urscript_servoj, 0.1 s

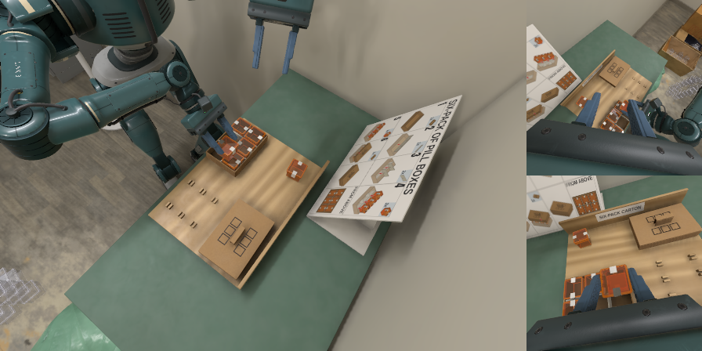R joints 91 28 -99 119 -139 78 90, 488 -34 125, 69 12 -72, 17 -98 0, 49. L joints 89 24 -46 87 -98 94 5, 539 54 375, 37 -52 -77, -81 -58 0, 48. Torso joints 383. Camera 807 -271 739, -26 35 -90, 70 71 8
servoj([1.5829, 0.4863, -1.7354, 2.0807, -2.4213, 1.3653, 1.5662]) # right
rq_move(142) # right
servoj([1.5601, 0.4253, -0.8033, 1.5174, -1.7053, 1.6380, 0.0808]) # left
rq_move(144) # left
set_torso([0.383])

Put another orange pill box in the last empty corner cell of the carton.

servoj([1.5709, 0.4862, -1.7491, 2.1773, -2.4481, 1.4407, 1.6404]) # right
rq_move(165) # right
servoj([1.5604, 0.4248, -0.8037, 1.5163, -1.7056, 1.6383, 0.0805]) # left
